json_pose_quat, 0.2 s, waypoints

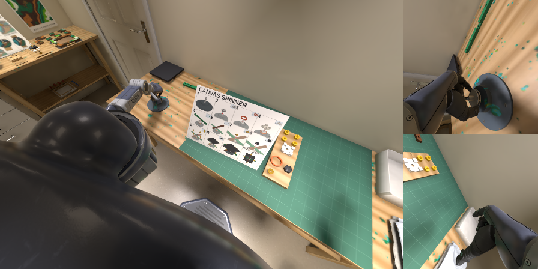R 482 -437 273, 8 -41 -91, 98 18 0, 72, tips 15 -12 123, 15 105 124, 6 44 75, -10 40 66, -21 39 60. L 489 672 60, 1 43 -90, -100 1 0, 25, tips 13 -19 124, 15 -72 126, 6 -45 65, -10 -42 58, -22 -41 53. Base. Head 34 57. Camera 91 40 678, 45 30 -84, 56 -83 0
{"right": {"position": [0.482, -0.437, 0.273], "rotation": [0.166, 0.627, 0.749, -0.137], "gripper": 0.072, "thumb": [0.015, -0.012, 0.123], "index": [0.015, 0.105, 0.124], "middle": [0.006, 0.044, 0.075], "ring": [-0.010, 0.040, 0.066], "little": [-0.021, 0.039, 0.060]}, "left": {"position": [0.489, 0.672, 0.060], "rotation": [0.156, -0.688, 0.692, 0.153], "gripper": 0.025, "thumb": [0.013, -0.019, 0.124], "index": [0.015, -0.072, 0.126], "middle": [0.006, -0.045, 0.065], "ring": [-0.010, -0.042, 0.058], "little": [-0.022, -0.041, 0.053]}, "base": [0.000, 0.000, 0.000], "head": [0.596, 1.000]}

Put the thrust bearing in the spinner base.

{"right": {"rotation": [0.165, 0.627, 0.749, -0.136], "index": [0.015, 0.106, 0.124], "little": [-0.021, 0.038, 0.061]}, "left": {"position": [0.488, 0.672, 0.051], "gripper": 0.010, "thumb": [0.014, -0.026, 0.123], "index": [0.015, -0.065, 0.124], "middle": [0.006, -0.045, 0.064], "little": [-0.021, -0.041, 0.052]}}
